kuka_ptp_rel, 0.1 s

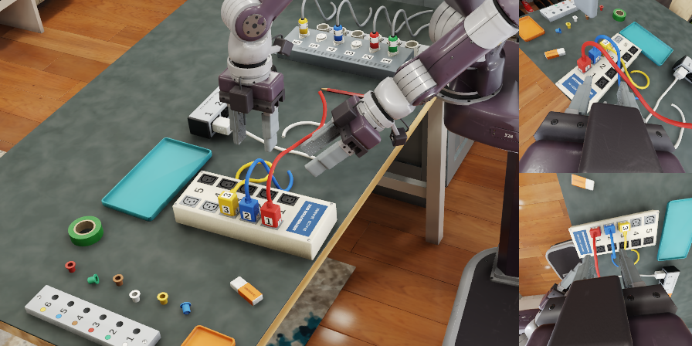R joints 47 13 17 93 1 52 -42, 342 -483 213, 6 -3 -100, -9 -100 3, 47. L joints -73 25 58 49 50 -11 -43, 275 -411 133, 38 -73 -57, -89 -46 0, 47. Torso joints 583. Camera 1371 26 1077, -69 -34 -63, -36 93 -11

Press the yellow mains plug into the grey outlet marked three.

; hold
